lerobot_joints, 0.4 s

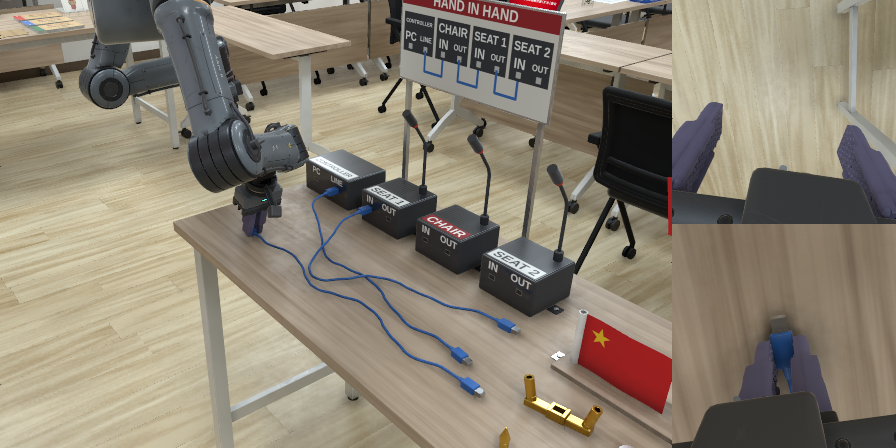R joints 0 43 -53 113 -55 -43 9, 176 -112 19, -9 33 -94, 96 28 0, 16. L joints -26 -8 12 127 63 -91 -77, 249 350 105, 18 0 -98, 0 -100 0, 94. Torso joints 542. Camera -133 -1447 740, 32 83 -46, 93 -36 0
{"right_j1.pos": 0.4, "right_j2.pos": 43.2, "right_j3.pos": -53.5, "right_j4.pos": 113.1, "right_j5.pos": -55.4, "right_j6.pos": -42.7, "right_j7.pos": 8.9, "right_grip.pos": 17, "left_j1.pos": -26.0, "left_j2.pos": -8.4, "left_j3.pos": 11.9, "left_j4.pos": 127.2, "left_j5.pos": 62.7, "left_j6.pos": -90.5, "left_j7.pos": -77.3, "left_grip.pos": 100, "t1.pos": 541.6}

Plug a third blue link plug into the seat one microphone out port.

{"right_j1.pos": -1.5, "right_j2.pos": 46.6, "right_j3.pos": -48.4, "right_j4.pos": 121.0, "right_j5.pos": -57.0, "right_j6.pos": -44.4, "right_j7.pos": 24.7, "right_grip.pos": 0, "left_j1.pos": -26.0, "left_j2.pos": -8.4, "left_j3.pos": 11.9, "left_j4.pos": 127.2, "left_j5.pos": 62.7, "left_j6.pos": -90.5, "left_j7.pos": -77.3, "left_grip.pos": 100, "t1.pos": 541.6}
